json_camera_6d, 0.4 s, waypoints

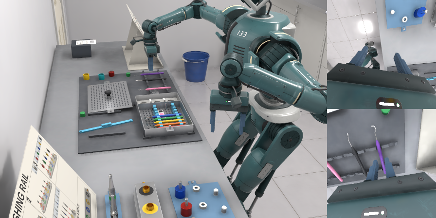R -65 -212 1990, 1 89 46, -18 -45 88, 20. L 196 61 1213, 1 89 46, -98 -7 16, 75. Base. Camera 785, -1 -89 -46
{"right": {"position": [-0.065, -0.212, 1.990], "rotation": [-0.984, 0.088, -0.156, -0.179, -0.448, 0.876], "gripper": 0.020}, "left": {"position": [0.196, 0.061, 1.213], "rotation": [-0.174, 0.454, -0.874, -0.985, -0.073, 0.158], "gripper": 0.075}, "base": [0.000, 0.000, 0.000]}

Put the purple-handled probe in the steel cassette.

{"right": {"position": [-0.066, -0.184, 2.003], "rotation": [-0.984, 0.087, -0.156, -0.179, -0.448, 0.876], "gripper": 0.020}, "left": {"position": [0.196, 0.061, 1.213], "rotation": [-0.174, 0.454, -0.874, -0.985, -0.073, 0.158], "gripper": 0.075}, "base": [0.000, 0.000, 0.000]}
